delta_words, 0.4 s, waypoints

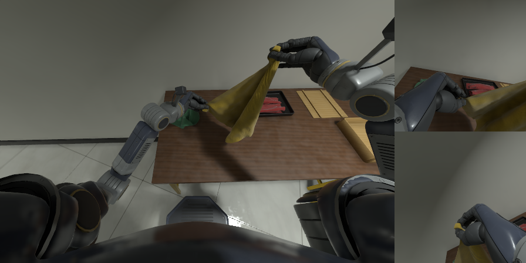R 212 189 376, -82 30 49, 46 -18 87, 0, tips 15 44 122, 21 55 125, 4 54 125, -13 50 122, -27 52 109. L 36 411 395, 83 53 14, 16 0 -99, 0, tips 14 -40 125, 22 -51 126, 3 -48 126, -13 -47 122, -28 -49 109. Base. Head 0 57. Camera 674, 0 84 54, 100 0 0

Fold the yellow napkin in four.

R right 14 down 6 tipnear 1 ccw 3t502507498i500494497m500499499r500500500l500500500 L left 5 up 10 near 2 tipnear 1 cw 1 tipleft 3t502484494i499509497m501505498r500500500l500499500 B500500500
